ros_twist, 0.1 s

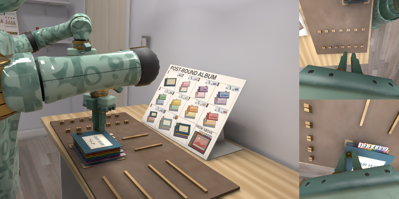R 425 58 68, -1 0 -100, 43 -90 0, 17. L 436 262 209, 1 0 -100, -95 30 -1, 13. Camera 111 -741 401, 53 81 -25, 84 -54 5

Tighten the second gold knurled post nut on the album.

right_twist: {linear: {x: -0.001, y: 0.000, z: 0.000}, angular: {x: -0.02, y: -0.07, z: -2.06}}
right_gripper: {position: 0.010}
left_twist: {linear: {x: 0.000, y: 0.000, z: 0.000}, angular: {x: 0.00, y: 0.00, z: 0.00}}
left_gripper: {position: 0.013}
